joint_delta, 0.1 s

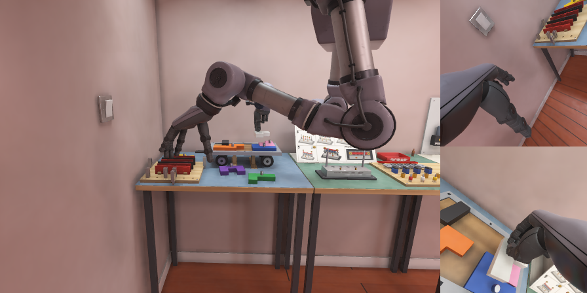R joints -7 12 104 -23 -82 67, 401 -429 171, 1 -2 -100, 44 -90 2, 5, tips 15 35 124, 21 56 125, 5 55 125, -12 43 56, -28 40 51. L joints -22 6 134 1 -76 0, 340 301 222, -1 9 -100, -100 4 2, 96, tips 15 12 123, 26 -105 124, 5 -106 125, -16 -106 122, -40 -102 103. Torso joints 649. Base. Camera -32 861 415, 44 -86 -24, -89 -45 0

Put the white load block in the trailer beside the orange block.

R593476406473505494495t503519493i499488495m500492496r500500500l500500500 L501501500502499501500 B500500500
